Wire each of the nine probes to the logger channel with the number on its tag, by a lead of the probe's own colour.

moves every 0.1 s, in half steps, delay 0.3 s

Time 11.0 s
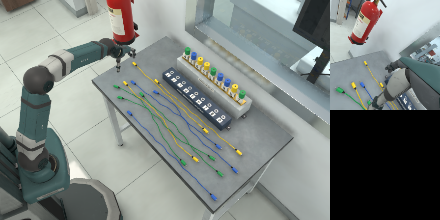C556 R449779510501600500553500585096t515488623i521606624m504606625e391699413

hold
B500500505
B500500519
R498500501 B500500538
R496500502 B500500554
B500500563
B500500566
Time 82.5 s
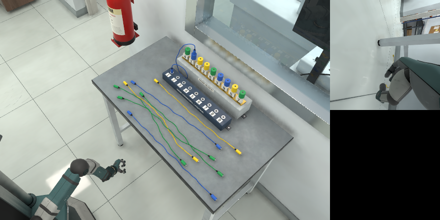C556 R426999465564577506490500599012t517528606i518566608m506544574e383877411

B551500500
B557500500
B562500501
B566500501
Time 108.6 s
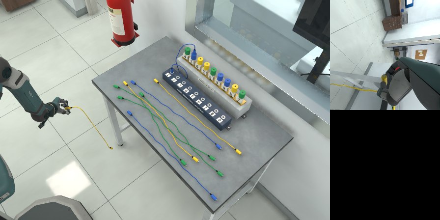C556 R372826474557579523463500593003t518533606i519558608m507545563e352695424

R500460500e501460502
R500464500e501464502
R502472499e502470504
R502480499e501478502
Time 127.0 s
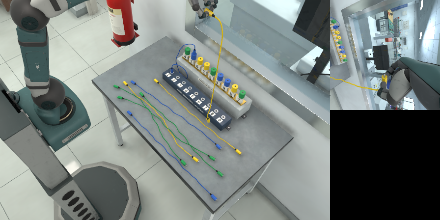C556 R536651437549578462562499578003t518533606i519558608m507545563e411629414

R496518493
R494536487500502500500
R492546484
R493546486500502500500
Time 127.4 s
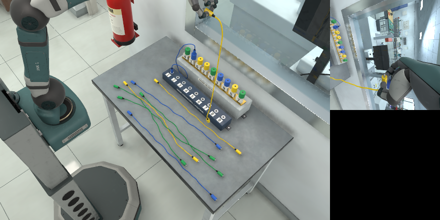C556 R536651437549578462562499578003t518533606i519558608m507545563e411629414

R493548486500502500500
R494544487500502500500
R494526492
R497512495
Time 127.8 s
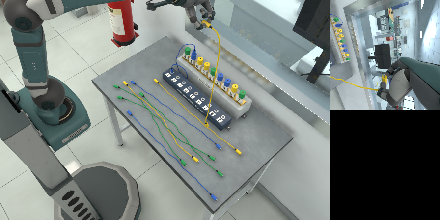C556 R535661434549578461563499577003t518533606i519558608m507545563e407629413

R496520493501502502500
R495536489
R493544486500502500500
R491546486500502500500
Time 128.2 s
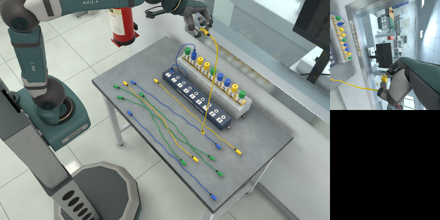C556 R534666432548578460564499577003t518533606i519558608m507545563e405628412

R488556499500500500500
R484566512500496500500
R480576523500494500500
R476580529500494500500
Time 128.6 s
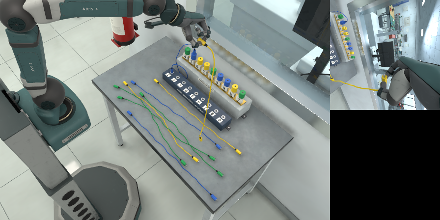C556 R532676429547578460566499576003t518533606i519558608m507545563e404628412

R467582543501492502500
R460580560504488503500
R453578572504486503500t501504498i500496498
R448574581504484503500t501505498i500495498
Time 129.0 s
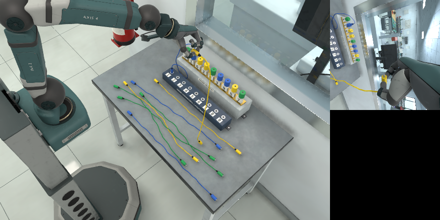C556 R528692434549578462562499578003t518533606i519558608m507545563e402628412

R447574584504484505500
R447572584504484505500t501507497i501494497
R447574584504482505500i501493496m500500499
R447574584503482505500t501508496
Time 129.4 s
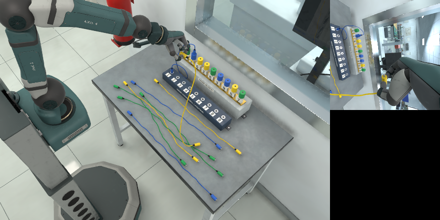C556 R519707447551580468555499583003t518533606i518558608m507545563e402628413

R447574584504484507500i502492496
R447574584505484506500
R448576581505484506500
R448578581504486507500
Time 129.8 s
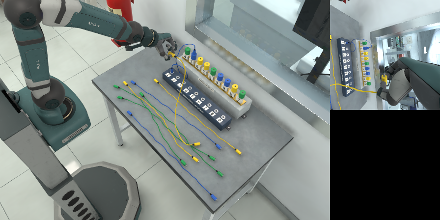C556 R507724466552582477543498590003t519533606i518558608m507545563e406629416

R448578581504486509500
R450580580504488509500
R452580579504488509500t500507497i500493497
R452582579505490511500
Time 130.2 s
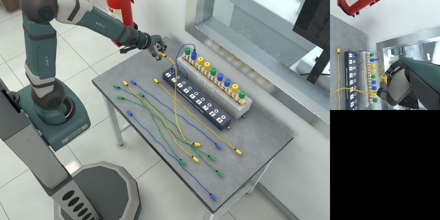C556 R497740482549586485534498594003t519533606i519558608m507545563e414631424

R451582577505492511500
R453584576505492511500
R454584576505492511500i501494497
R452586575503494512500t501506497
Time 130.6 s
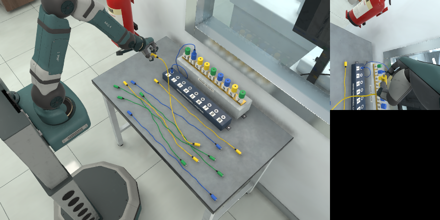C556 R487758498544589491526497596003t518533607i518558608m507545563e423637437

R453586572503494512500i501495497
R455586571503494512500
R457586568502496513500
R458586565501496511500t500506497
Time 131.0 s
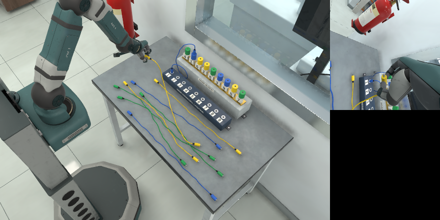C556 R478776513537593495522497598003t519533607i518558608m507545563e429647452

R459586562503498510500i501494497
R459586558503498510500t500507497
R462584554501500511500
R464582553501500511500
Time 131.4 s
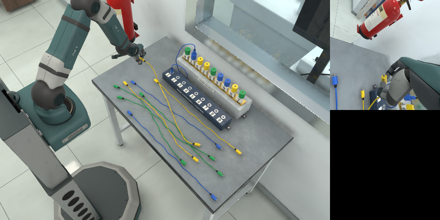C556 R469794527530595496519498598003t519533607i518558608m507545563e432661467

R465582551501500511500
R466580548500500509500
R471572541502500508500
R476556532501500506500
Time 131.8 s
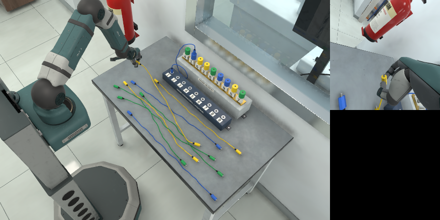C556 R462812538522597496519499598003t519533607i518558608m507545563e432677479

R486532518
Rt500505497i501495497
Rt500504498i501496498
Rt500503499i501497499m500500502
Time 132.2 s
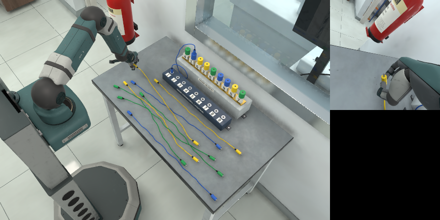C556 R456826546517598496520501598003t519533607i518558608m507545563e430692486

Rm500500503
hold
R498506501i500497498
R496520502
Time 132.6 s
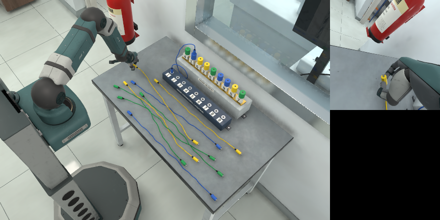C556 R456827546517598496520500598003t518533607i519558608m507545563e430694486

R495530503
R495532503
R496528502t500504498m500500501
R499524498
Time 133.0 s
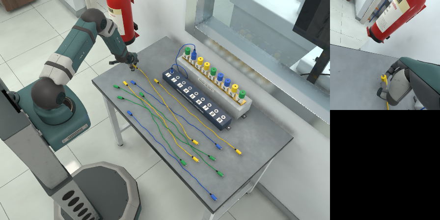C556 R455829546517598496519500598003t518533607i518558608m507545565e430695486

R500516500t500502499i500498499
R500508500t500500501i500499500m500500499
R500502500502506504500t500499500i500501500m500500499
R500500500505516511500i500499500
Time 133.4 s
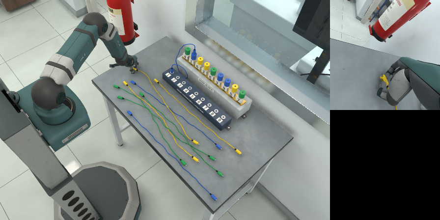C556 R455835547517599496519500598003t518533606i518558608m507545566e430701488

R502500499506526517500i500499500
R501500497508530521500i500499500
R499500498508532521500t500501500
R499500498510532520500i500499499
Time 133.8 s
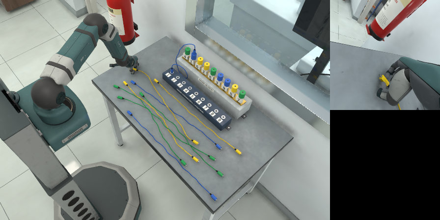C556 R455835547512599498527499596005t518532607i518559608m507545565e430702488

R500500500511532522500
R502502499512532521500
R501500497513530518500
R501500497513530518500
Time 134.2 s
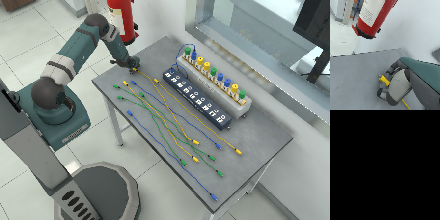C556 R454835547496600503548499588004t518532607i518559608m507545565e431702487

R500500500516530519500
R499502498518530518500
R501502497518528518500
R501500497519526515500
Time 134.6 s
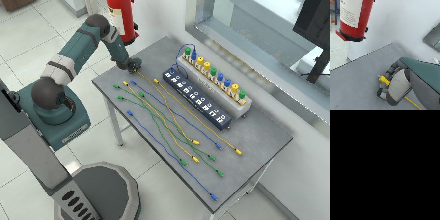C556 R454835547484598515567500575004t518532607i518559608m507545565e432703487

R500500500515520513500t500496500i499504499
R500500500t500495500i499505499
Ri499505499
Rt500499500i500503500m500499503
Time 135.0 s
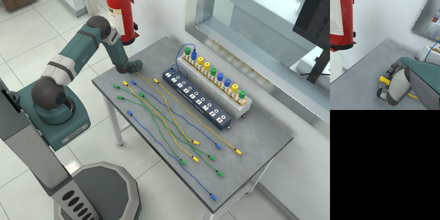C556 R453835547477592531580500560005t518532607i518559608m507545565e432704487

Rt500501500i500501501m500499506
Rm500500506
Rt499502500m500500505
Rm500500504
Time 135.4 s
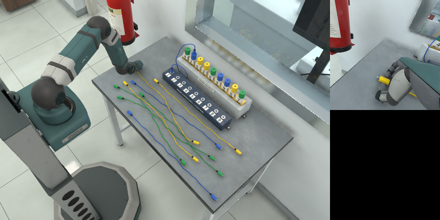C556 R453835548476591533581500558011t518528607i518564607m507544567e433705487

hold
hold
R507502496500502500500
R511504495t500504500i500495500
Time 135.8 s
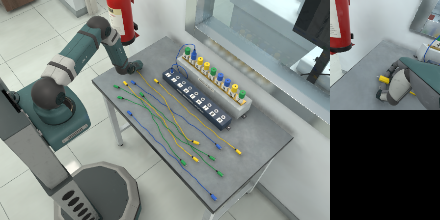C556 R453835548476591533581500558009t518530607i518564608m507544573e433705487

R509504496500502500500
R504502498
Rt500503498i501496498
Rt501509495i502491495m500500497
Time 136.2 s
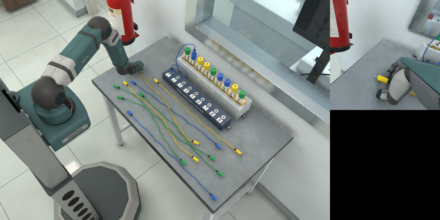C556 R454836547476591533582500557008t518531607i518564608m507543574e433705486

Rt501511494i502489494
Rt500506497i501494497m500500497
Rt500503499i501496499m500500497
Rt500502499i501497499m500500497
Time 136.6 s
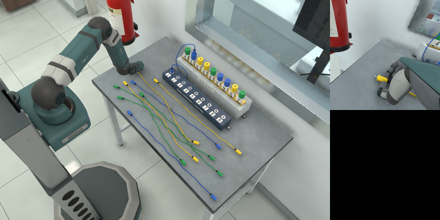C556 R455836547477591533582500557001t518535605i519559607m507544573e433705486

Rt500502499m500500497
Rt500501499i500498499m500500497
R500496500i500499500m500500497
R502472499m500501499
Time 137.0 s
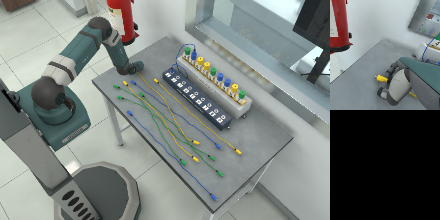C556 R455836547477591534582500557002t518534606i519559607m507544569e433705486

R507444496501498497500i500498499
R522426485499494489500t500503499i500496498m500500499
R537422475498490481500m500500498
R552434466497488475500t500504499i501495498m500500497
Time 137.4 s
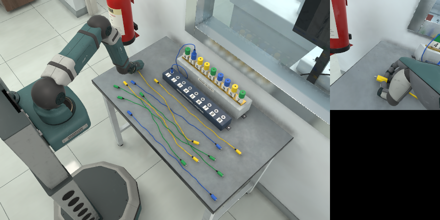C556 R455832547477591534582500557003t518534606i519559608m507544566e433703486

R559452460494486470500t500506498i501494497m500501498
R563462456493484468500t501504499i501495498m500501498
R565464455492486466500t501505498
R565466455492486466500t501504498i501496498
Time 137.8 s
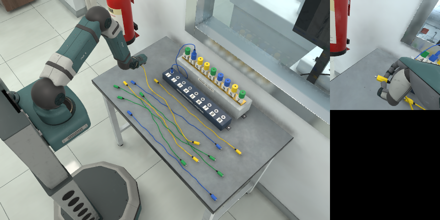C556 R464818541488594531577489563003t518534606i518559608m507544564e436689482

R564466458490486465500
R564468458488488466500t500504499
R564468458488488466500t500503499
R561468457488490466500t500504499
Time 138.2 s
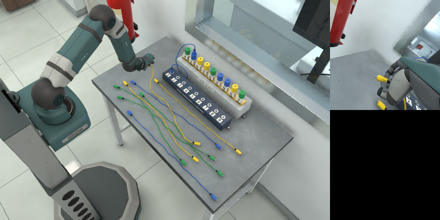C556 R478810532509596525565475572003t518534606i518559608m507545563e442683475

R561470457486490467500
R563472456484492468500t500503498m500500501
R566474457484492468500i500497498
R563476456484492468500
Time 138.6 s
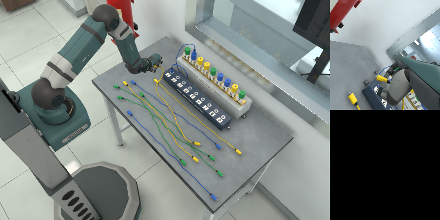C556 R492803523531593519551467579003t518534606i519558608m507545563e446679470

R563480456482492469500i500496498
R565484455482494467500
R565486455482494467500t501504499
R565490455481496469500m500500499
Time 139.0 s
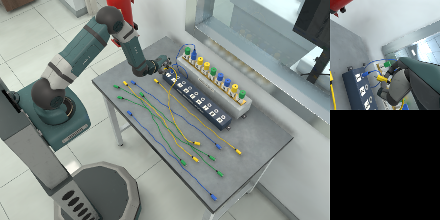C556 R506798514551585510538467586003t518534606i518559607m507545563e451677464

R565492455479496470500
R567496454478498468500
R568502452476498469500
R569508451477498471500
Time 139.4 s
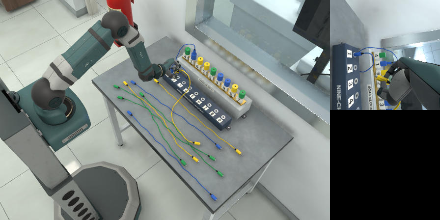C556 R518795505567574503529471591003t518534606i518559607m507545563e456678459

R570510452477500471500
R570514452475500472500t500504498i501496498
R568520452473500473500
R562534454476500474500
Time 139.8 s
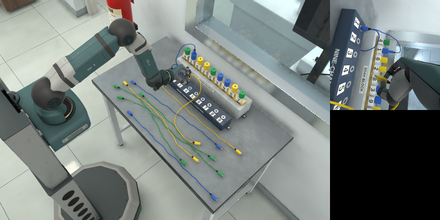C556 R534795494583555492521482596003t519534606i518559607m507545563e462683455

R554548460481502478500t500505498i501495498
R535558476487502486500t500506497i501494497
R517556489493500495500t500507497i501493496
R503536496t500508497i501492496
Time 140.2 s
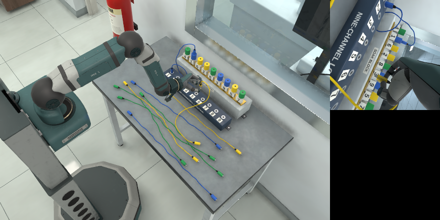C556 R548800485592536483519496598003t519534606i519559607m507545563e468693450

Rt501505498i501495498
Rt500503499i500497499
hold
hold
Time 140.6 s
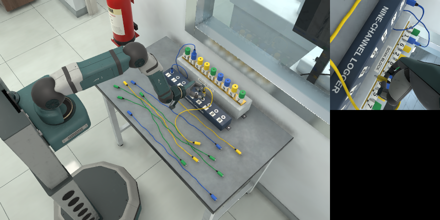C556 R552809482593531481520500598002t518535606i518558607m507545563e471705449

Ri501496498
R500504500503500501500m500500501
R499514503505502502500
R499522503509502505500
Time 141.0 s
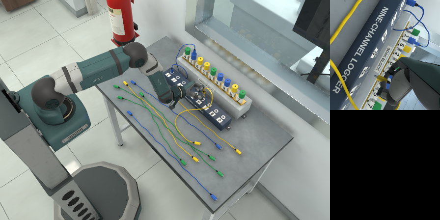C556 R552809482593531481520500598003t518534606i518559608m507545563e471706449

R501524502509502505500
R500520500508502503500
R500512500
R498508501
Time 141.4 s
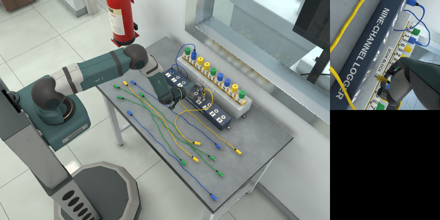C556 R552812482592534482521496598003t518534606i519559608m507545563e471708449

R500508500
R500508500
R500508500
R500508500
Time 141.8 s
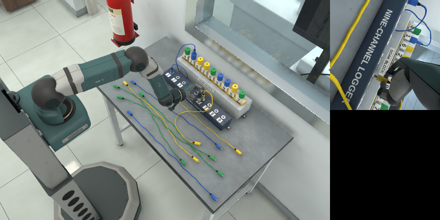C556 R552815482592535482522493597003t518534606i519559608m507545564e471711449

R500506500t501504499
Rt502505498i501495497
Rt502507497i501492496
Rt503514493i503487492m500499501
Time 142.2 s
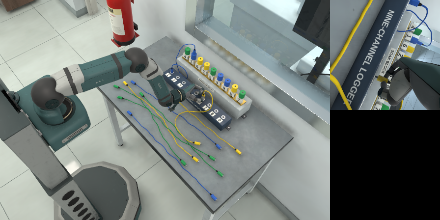C556 R552816482592535482522493597003t517534606i519559608m507545564e471713449

Rt504521488i504482488
Rt504523486i505481486m499500500
R500504500i504481487m500500499
R499508498
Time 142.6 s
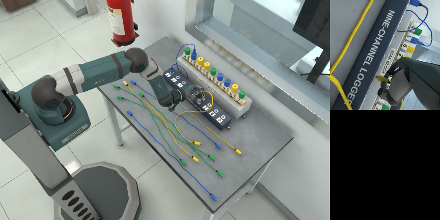C556 R552816482592535482522493597002t517534606i518558607m507545564e471713449

R499514498m500500499
R498520496i504480487
R496522497499500503500
R498522496
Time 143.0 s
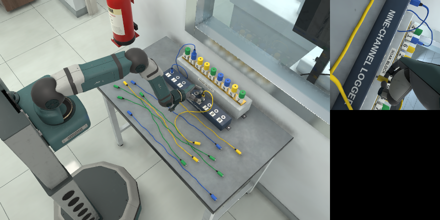C556 R552816482592535482522493597000t517536606i519557607m507545563e471713449

R498522496
R498522496
hold
hold
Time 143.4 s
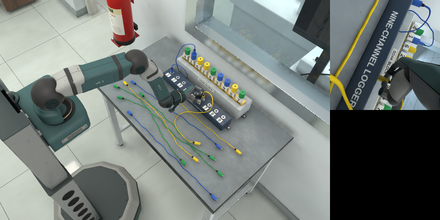C556 R552818482592535482522493597000t516536605i519558607m506545563e471715449

R497508499
R498498501t504516491i503484491
R499496503t501506497i501494497
Rt499499500i500501500
Rt499497500i499503500
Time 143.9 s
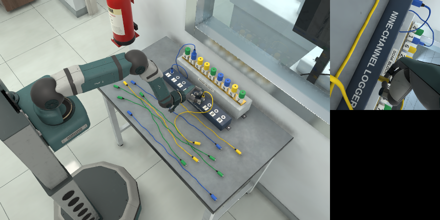C556 R552818482592536482522493597000t516536605i519558607m506545563e471715449

Rt499496500i499505500
Rt500494501i499507500m500499505
Rt501493501i499505500m500498507
Rt502497500m500498508
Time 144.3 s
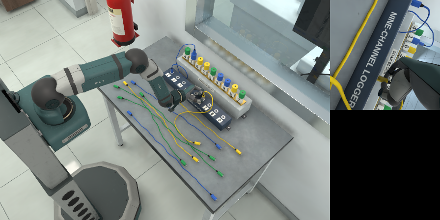C556 R552817482591536482522494597004t516534606i518559608m506545563e471714449

R497498499t501499499i500502500m500500506
R478486504500498500500m500501504
R457470508500496500500m500501503
R447444510500494500500
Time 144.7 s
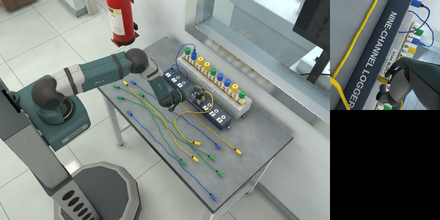C556 R552817483592536482522494597013t516527607i517566607m506543569e471714449

R449422505
R460420477500500504500
R471434445501508511500
R488460417502516517500
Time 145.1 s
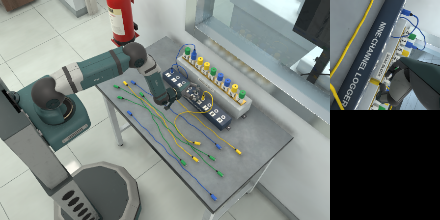C556 R544811484592536484519494598013t517527606i517567608m506543574e470705451

R503488401503520521500
R511510395503524521500
R511524395502524519500
R511538399502522517500
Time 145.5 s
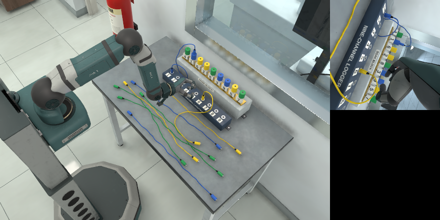C556 R537798475588542481524494597013t517527606i517567608m506543574e468687447

R511548404503522514500
R511556408503522512500
R510562411503520510500
R510566415503520510500
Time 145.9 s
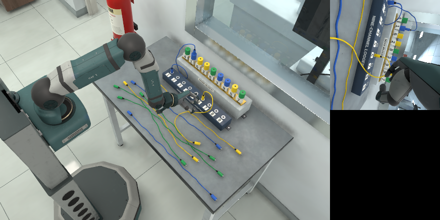C556 R539803453578554468540497592013t517527606i517567608m506543574e472685437

R508568420502518508500
R505562433501514506500
R504548449501512506500
R502526472
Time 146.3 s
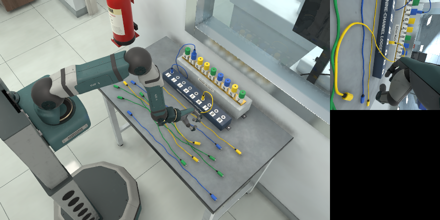C556 R541816435567561459553498585013t517527606i517567608m506543574e477694427

hold
hold
R500500500
R499504498
